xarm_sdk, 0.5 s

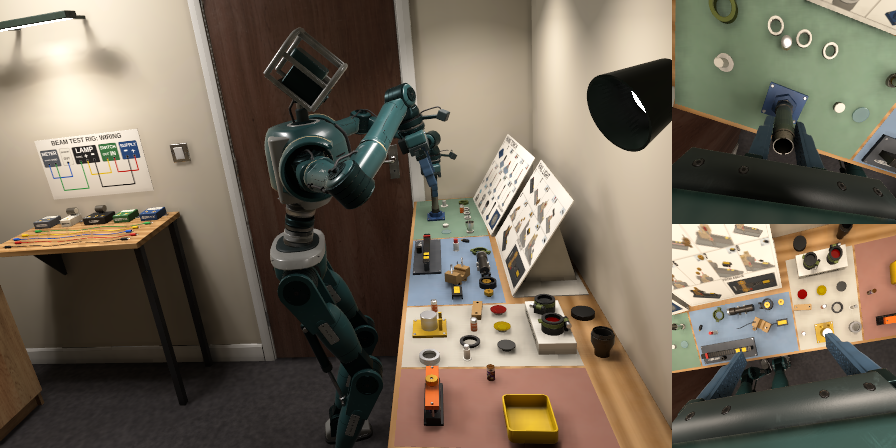R 355 -308 362, 28 -4 -96, -14 -99 0, 110. L 466 349 105, 0 0 -100, -4 -100 0, 28. Base. Camera 155 -1592 723, -4 94 -34, 99 0 -14
right.set_servo_cartesian([354.8, -308.2, 362.5, 179.8, -16.4, -7.9])
right.set_gripper_position(850)
left.set_servo_cartesian([465.8, 349.0, 105.1, -179.7, 0.3, -2.5])
left.set_gripper_position(218)
base.move(0.0, 0.0, 0.0)

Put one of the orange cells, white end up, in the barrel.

right.set_servo_cartesian([354.8, -308.2, 362.4, 179.8, -16.4, -7.9])
left.set_servo_cartesian([466.1, 348.5, 126.1, -179.7, 0.3, -2.8])
left.set_gripper_position(284)
base.move(0.1, 0.1, 0.0)
